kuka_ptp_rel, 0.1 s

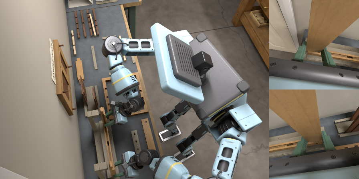R joints 132 24 -114 120 47 -89 118, 540 -117 148, 74 -20 -64, -26 -97 0, 40. L joints 137 38 -123 113 -139 47 -94, 611 138 154, 74 -22 -64, -28 -96 0, 40. Torso joints 410. Base. Camera 636 384 1374, -23 -43 -87, -88 47 0

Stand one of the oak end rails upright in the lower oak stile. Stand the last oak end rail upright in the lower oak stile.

R: PTP_REL {A1 -0.16, A2 0.07, A3 -0.13, A4 -0.20, A5 -0.23, A6 0.21, A7 -0.09}
R: GRIP(29.6)
L: PTP_REL {A1 -0.30, A2 -0.48, A3 0.18, A4 -0.25, A5 -0.14, A6 0.56, A7 0.59}
L: GRIP(0.0)
